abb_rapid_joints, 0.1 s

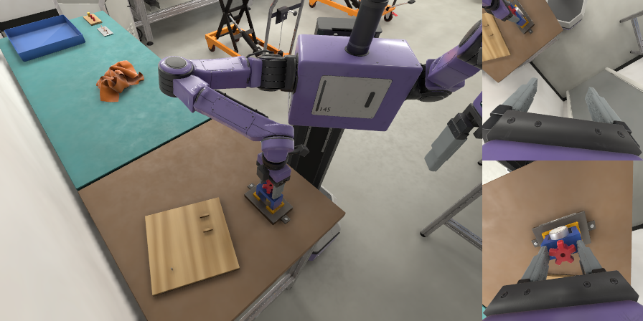R joints 117 68 63 136 -55 -98 147, 361 -217 96, 0 0 -100, 79 61 0, 55. L joints 144 -9 29 32 48 -146 84, 530 63 460, 0 0 -100, 0 100 0, 94. Torso joints 736. Base. Camera 825 -265 787, -63 -6 -78, -10 100 1
T_ROB_R: MoveAbsJ [117.4,68.3,62.6,136.0,-54.6,-97.9,147.0], vmax, fine, tool0;
T_ROB_R: g_MoveTo 54.5;
T_ROB_L: MoveAbsJ [144.4,-9.2,29.4,32.4,47.8,-146.0,83.7], vmax, fine, tool0;
T_ROB_L: g_MoveTo 94.0;
Set_torso [736.1];
Set_base [0.0,0.0,0.0];

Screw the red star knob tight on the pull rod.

T_ROB_R: MoveAbsJ [114.1,68.6,66.0,136.0,-54.5,-99.8,114.3], vmax, fine, tool0;
T_ROB_L: MoveAbsJ [144.3,-9.3,29.4,32.1,48.1,-146.4,84.0], vmax, fine, tool0;
